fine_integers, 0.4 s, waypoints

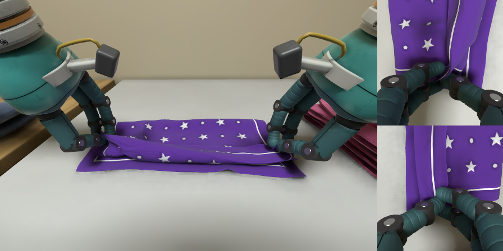R 377 -140 36, 32 14 -94, 95 -2 32, 0, tips 0 -3 143, 12 3 146, -12 2 147. L 400 141 35, 35 -10 -93, -94 -3 -35, 0, tips 0 8 144, 12 -3 147, -12 -2 146. Base. Head 0 31. Camera 192 0 179, 85 0 -52, 0 -100 0
37740,-13968,3612,20929,21074,5025,0,0,-298,14348,1152,334,14598,-1151,200,14653,39997,14124,3470,-20742,20559,-4800,0,0,775,14408,1151,-268,14675,-1151,-236,14607,0,0,0,12,5489

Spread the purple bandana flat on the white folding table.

38601,-13960,4587,21027,21091,5044,0,0,2180,12706,1152,-1824,13342,-1152,-2065,13274,40747,14129,4475,-20767,20591,-4743,0,0,-1879,12743,1151,2119,13289,-1151,1889,13356,9,-20,0,12,5483
